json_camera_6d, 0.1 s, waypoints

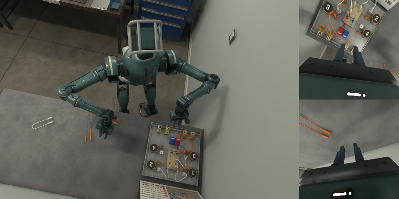R -317 251 1244, -30 74 61, 90 43 -8, 27. L 179 164 1213, -7 69 72, -98 8 -17, 27. Base. Camera 2203, 12 -41 -91
{"right": {"position": [-0.317, 0.251, 1.244], "rotation": [0.319, -0.523, 0.790, 0.900, 0.429, -0.079], "gripper": 0.027}, "left": {"position": [0.179, 0.164, 1.213], "rotation": [0.176, 0.715, -0.677, -0.982, 0.078, -0.173], "gripper": 0.027}, "base": [0.000, 0.000, 0.000]}

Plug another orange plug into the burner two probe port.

{"right": {"position": [-0.348, 0.245, 1.251], "rotation": [0.152, -0.475, 0.867, 0.957, 0.288, -0.010], "gripper": 0.027}, "left": {"position": [0.179, 0.165, 1.213], "rotation": [0.179, 0.708, -0.683, -0.982, 0.084, -0.170], "gripper": 0.027}, "base": [0.000, 0.000, 0.001]}
